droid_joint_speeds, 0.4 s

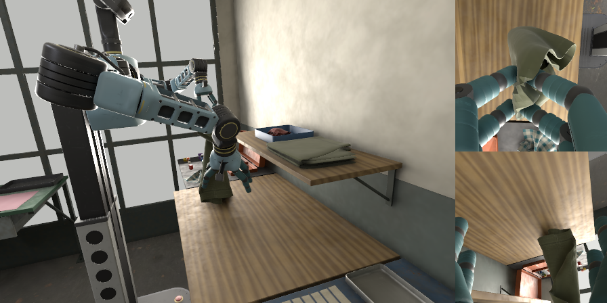R joints 94 100 -119 118 -74 55 33, 348 -330 316, 11 47 -88, -91 41 11, 112, tips 19 -66 131, 19 66 131, -19 66 131, -19 -66 131. L joints 72 55 -60 125 94 -93 69, 391 127 485, 5 -28 -96, -100 0 -5, 0, tips 19 -2 130, 19 -17 130, -19 -20 129, -19 -4 127. Torso joints 892. Base. Camera 189 -989 589, 24 94 -25, 96 -27 -8

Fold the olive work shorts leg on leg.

[-0.04, -0.15, -0.15, -0.28, 0.49, -0.08, -0.76, 0.00, 0.000, 0.000, 0.000, 0.000, 0.000, 0.000, 0.000, 0.000, 0.000, 0.000, 0.000, 0.000, 0.17, -0.12, 0.17, -0.04, 0.17, -0.04, 0.15, 1.00, 0.000, 0.000, 0.000, 0.000, 0.000, 0.000, 0.000, 0.000, 0.000, 0.000, 0.000, 0.000, 0.000, 0.000, 0.000, 0.000]
